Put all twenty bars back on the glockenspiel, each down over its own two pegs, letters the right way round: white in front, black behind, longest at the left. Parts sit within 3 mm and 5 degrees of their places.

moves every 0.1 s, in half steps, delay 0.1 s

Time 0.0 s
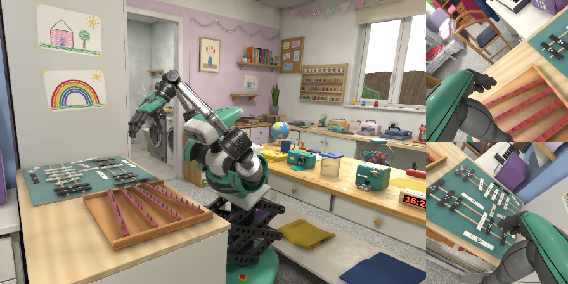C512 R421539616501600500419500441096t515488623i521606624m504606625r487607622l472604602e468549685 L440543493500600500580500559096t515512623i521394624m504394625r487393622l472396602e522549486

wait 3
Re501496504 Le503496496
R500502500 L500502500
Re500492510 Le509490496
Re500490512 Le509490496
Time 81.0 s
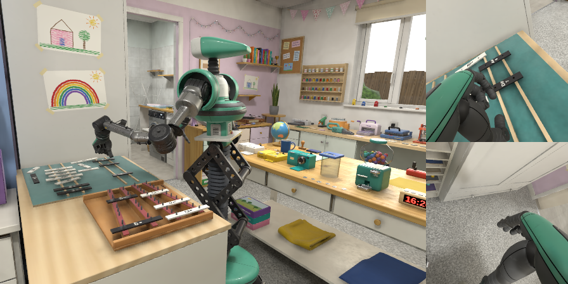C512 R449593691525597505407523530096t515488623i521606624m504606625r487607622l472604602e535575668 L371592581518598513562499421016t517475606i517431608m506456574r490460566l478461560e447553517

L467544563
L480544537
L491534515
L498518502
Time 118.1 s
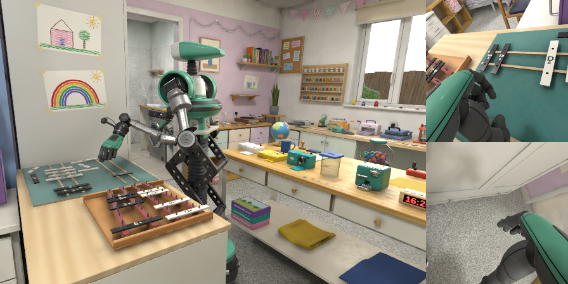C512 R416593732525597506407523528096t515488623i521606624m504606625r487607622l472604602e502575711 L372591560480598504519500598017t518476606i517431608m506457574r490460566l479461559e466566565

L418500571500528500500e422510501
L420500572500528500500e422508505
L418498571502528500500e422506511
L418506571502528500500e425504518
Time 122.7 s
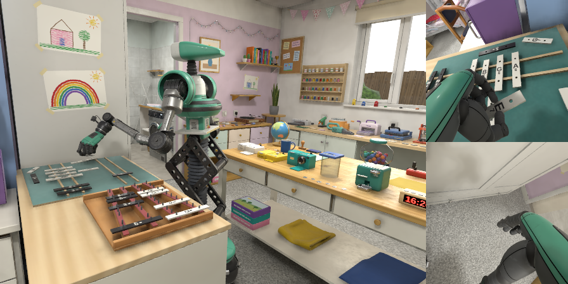C512 R416593732525597506407523528096t515488623i521606624m504606625r487607622l472604602e502575711 L345592581480598510545500589008t518470607i518439609m506455562r490458556l478458551e444568567

L581498431500472500500
L583500431500472500500e578492487
L583502431500472500500e577488491
L581502431500472500500e576488499
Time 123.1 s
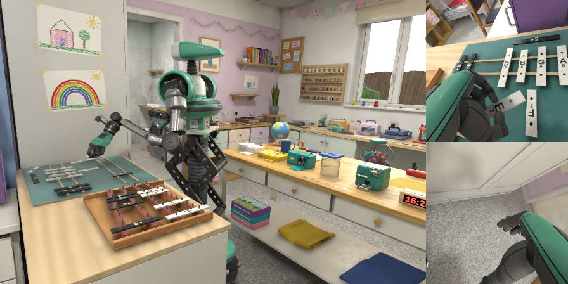C512 R416593732525597506407523528096t515488623i521606624m504606625r487607622l472604602e502575711 L363591566479598506526500597008t518470607i518439609m506455562r490458556l478458551e461567564

L581500431500472498500e575486505
L581500431500470498500e571486510
L581502431498470500500e570484516
L581502431498472500500e567484520
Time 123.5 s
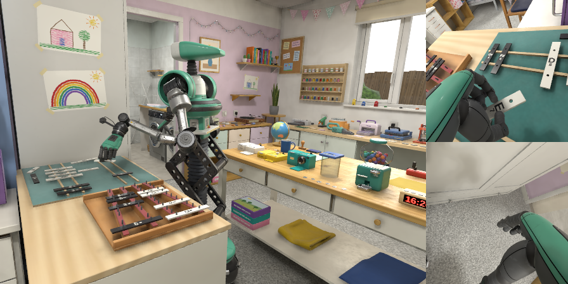C512 R416593732525597506407523528096t515488623i521606624m504606625r487607622l472604602e502575711 L380591551478598502505499600008t518470607i518439609m506455562r490458556l478458551e477564567

L581500431498472500500e562478516
L581502431500472500500e562464498
L579500430500472500500e560452484
L579500430500472498500e554452486
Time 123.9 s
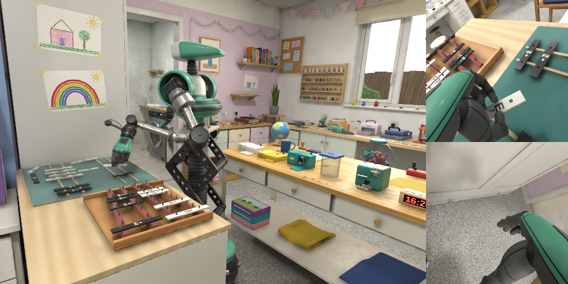C512 R416593732525597506407523528096t515488623i521606624m504606625r487607622l472604602e502575711 L398592536478597497484499599008t518470607i518439609m506455562r490458556l478458551e491557567

L579500432500472498500e546464505
L579500432498472500500e541478520
L579500430498472500500e534486525
L579500430500472500500e525492527
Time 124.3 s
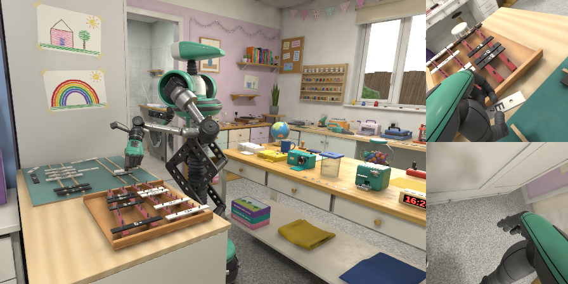C512 R416593732525597506407523528096t515488623i521606624m504606625r487607622l472604602e502575711 L415592521479597492464500593008t518470607i518439609m506455562r490458556l478458551e500551570

L579500430500472500500e516500530
L577504434498474500500e512502523
L569510440498476500500e508500512
L552514453500480500500
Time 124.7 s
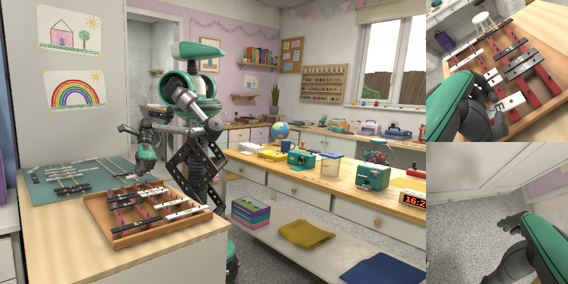C512 R416593732525597506407523528096t515488623i521606624m504606625r487607622l472604602e502575711 L433593506481597488446499584008t518470607i518439609m506455562r490458556l478458551e503551575

L532518472500488500500
L515516489
L505508497498498500500
hold
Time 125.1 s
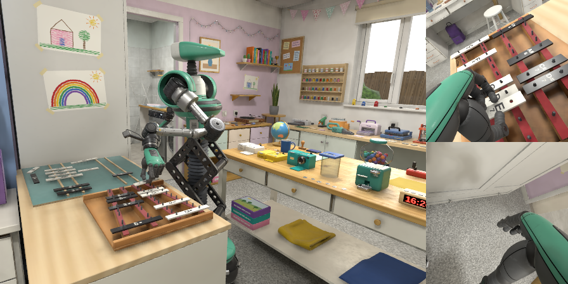C512 R416593732525597506407523528096t515488623i521606624m504606625r487607622l472604602e502575711 L439596501482597487440499580008t518470607i518439609m506455562r490458556l478458551e503551576

Lt499490494i502511495
hold
hold
hold
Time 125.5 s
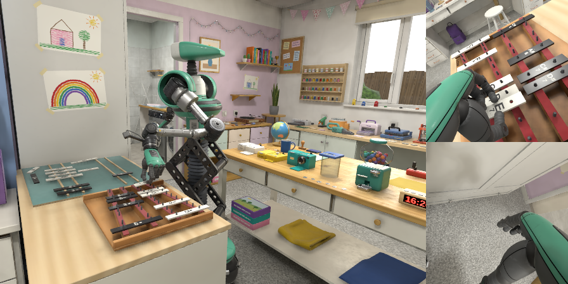C512 R416593732525597506407523528096t515488623i521606624m504606625r487607622l472604602e502575711 L439596501482597487440500580008t517469607i518438609m506455562r490458556l478458551e503551576

L498498502
hold
hold
hold
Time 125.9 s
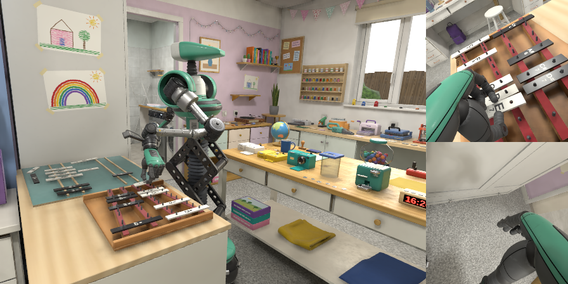C512 R416593732525597506407523528096t515488623i521606624m504606625r487607622l472604602e502575711 L439596501482597487440500580008t517469607i518438609m506455562r490458556l478458551e503551576

L505504497491498504500
L507508495484496509500
L507510497488496508500
L502510500
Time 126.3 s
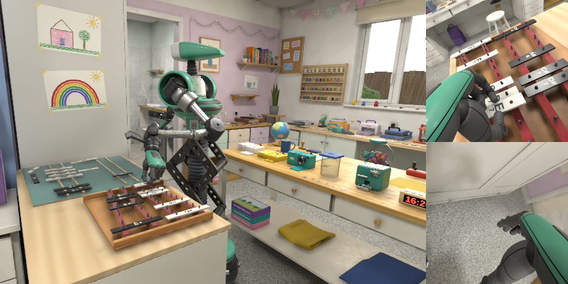C512 R416593732525597506407523528096t515488623i521606624m504606625r487607622l472604602e502575711 L439597500478595479438503579008t517469607i518438609m506455562r490458556l478458551e504552580

L500510500
L500510498
L502510498
L500508500
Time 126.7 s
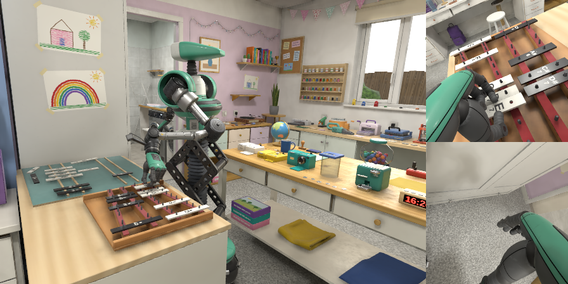C512 R416593732525597506407523528096t515488623i521606624m504606625r487607622l472604602e502575711 L439599500478595479438503579008t517469607i518438609m506455562r490458556l478458551e503553581

L500510500
L500510500t500493497i502509495
Lt500498499i501503499
Lt500501500i500499500
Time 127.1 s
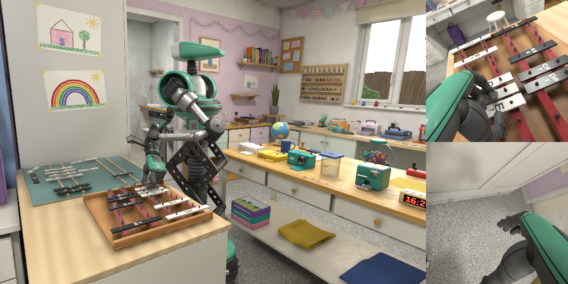C512 R416593732525597506407523528096t515488623i521606624m504606625r487607622l472604602e502575711 L440601500478595479438503578008t517469607i518438609m506455562r490458556l478458551e503553581

Lt500502500i499498500
Lt500502500i499497500
Lt500504500i499494499m500501502r500501502l500501501
Lm500501507r500501504l501502503
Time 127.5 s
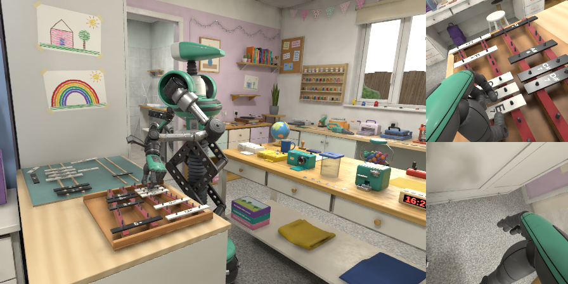C512 R416593732525597506407523528096t515488623i521606624m504606625r487607622l472604602e502575711 L440601500478595479438503578012t517472607i517435609m506455563r490458556l478458551e503553581

Li500497499m500501509l501502506
Li500500499m500501507r500501506l500500504
Lm500500505l500500502
Lr500501505l500500502
